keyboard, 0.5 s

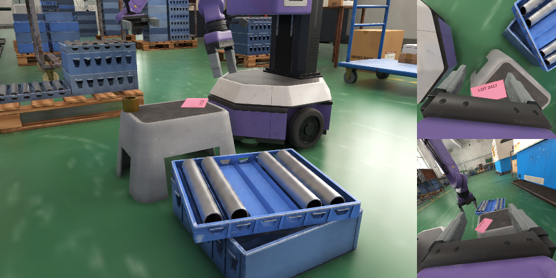R -236 27 1289, 48 7 -88, -88 8 -47, 94. L 52 168 1084, 20 97 -12, -52 0 -85, 88. Camera 496, 0 34 94, 100 1 0

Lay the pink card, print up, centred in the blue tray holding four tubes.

L> a29 f16 w11 k3 e19 l3
